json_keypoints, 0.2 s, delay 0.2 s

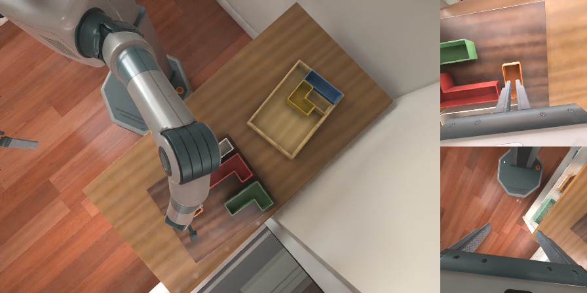R 442 -13 295, 0 0 -100, 0 100 0, 128. L 453 574 83, 0 0 -100, 85 -52 0, 13. Base. Camera 282 621 1128, -8 -2 -100, -40 92 1
{"right": {"points": [442.3, -12.5, 414.9, 441.9, -86.8, 295.1, 442.0, 61.2, 294.8]}, "left": {"points": [453.0, 573.5, 202.8, 466.9, 564.9, 82.7, 438.8, 582.2, 82.8]}, "base": [0.0, 0.0, 0.000]}

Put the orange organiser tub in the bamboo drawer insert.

{"right": {"points": [442.1, -12.7, 414.9, 441.8, -86.8, 295.0, 441.9, 61.2, 294.8]}, "left": {"points": [452.4, 573.7, 194.5, 466.4, 565.0, 74.5, 438.2, 582.3, 74.5]}}
